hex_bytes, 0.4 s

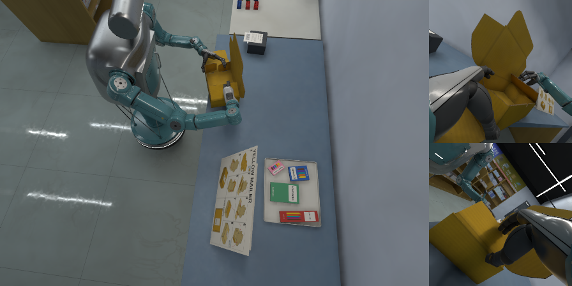R 48 1033 679, 11 82 56, -20 -53 82, 63, tips 15 8 124, 21 86 125, 4 86 125. L -58 1070 883, -6 11 -99, -98 18 8, 96, tips -21 3 113, 21 -130 107, 3 -132 107. Base. Camera 1920, -3 93 35, 100 3 0

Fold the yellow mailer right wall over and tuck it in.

8357E6951A6C6046AC57680080080080E7FD802800800800800800800800800800000800800800800800800800800800800800800
